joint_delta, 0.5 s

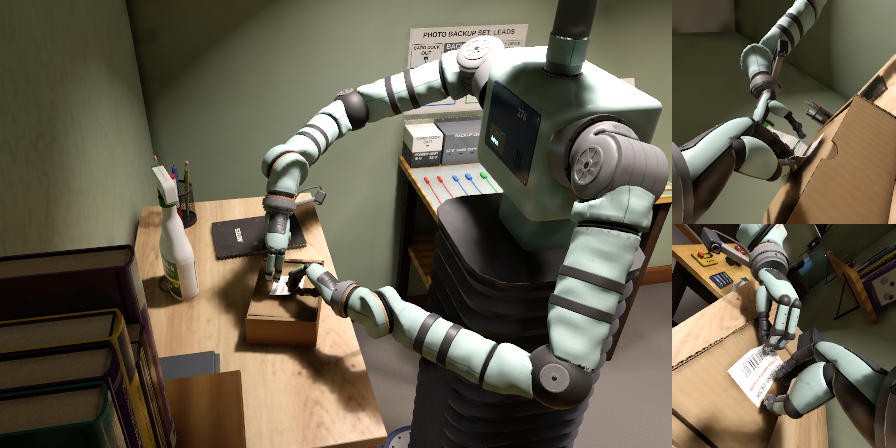R joints 61 32 -63 82 -121 59 140, 506 -5 94, 13 -3 -99, 23 97 1, 26, tips 13 20 104, 17 58 106, 4 59 105. L joints 18 33 -42 101 41 -8 -8, 472 45 84, 56 -48 -68, -40 56 -73, 0, tips 13 -35 104, 17 -45 104, 3 -43 105. Torso joints 425. Base. Camera 549 881 773, -15 -83 -54, -99 17 1

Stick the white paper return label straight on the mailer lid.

R484474493470490477495500t500499500i500500500m500500500 L501503497497501505500500t500488495i500505498m500505498 B500500500
